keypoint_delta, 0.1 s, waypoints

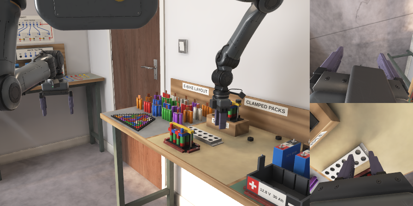R 277 436 1195, 0 100 -1, 16 -1 -99, 39. L -394 339 1114, 0 100 0, 98 0 18, 94. Base. Camera 523, -1 27 96, 100 2 0

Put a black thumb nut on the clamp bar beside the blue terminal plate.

R603528509464501483535501522 L500500500 B500500500
